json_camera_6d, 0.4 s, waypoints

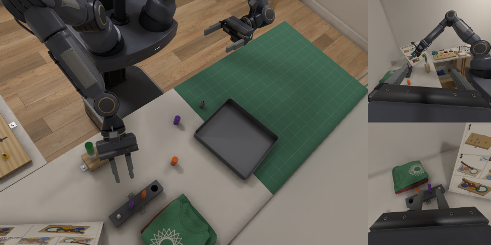R -180 161 772, 17 96 23, -91 24 -33, 32. L 119 -293 911, -81 49 -31, -58 -65 49, 110. Base. Camera 1726, 18 -47 -86
{"right": {"position": [-0.180, 0.161, 0.772], "rotation": [0.369, 0.154, -0.917, -0.914, 0.238, -0.328], "gripper": 0.032}, "left": {"position": [0.119, -0.293, 0.911], "rotation": [-0.037, -0.578, -0.815, -0.582, -0.651, 0.488], "gripper": 0.110}, "base": [0.000, 0.000, 0.000]}

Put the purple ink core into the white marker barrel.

{"right": {"position": [-0.167, 0.216, 0.783], "rotation": [0.368, 0.153, -0.917, -0.915, 0.236, -0.328], "gripper": 0.032}, "left": {"position": [0.119, -0.293, 0.911], "rotation": [-0.037, -0.579, -0.814, -0.581, -0.650, 0.489], "gripper": 0.110}, "base": [0.000, 0.000, 0.000]}
